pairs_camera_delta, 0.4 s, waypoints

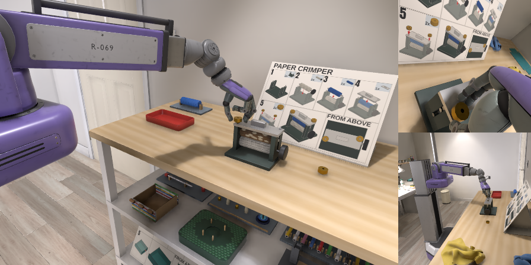R 128 -49 839, -1 91 41, 100 4 -6, 32, tips 15 24 122, 24 71 123, 7 71 123, -8 31 78, -18 32 70. Base. Camera 421, 1 -91 -41

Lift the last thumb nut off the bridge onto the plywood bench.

position x=+0 y=+1 z=+0 rotation rx=-0.4 ry=-0.1 rz=-0.1 grip=-8 thumb thumb_x=+0 thumb_y=+6 thumb_z=+0 index index_x=+0 index_y=-4 index_z=+0 middle middle_x=+0 middle_y=-5 middle_z=+0 ring ring_x=+0 ring_y=+0 ring_z=-1 little little_x=+0 little_y=+0 little_z=+0 | base forward=+0 left=+0 turn_left=+0.0
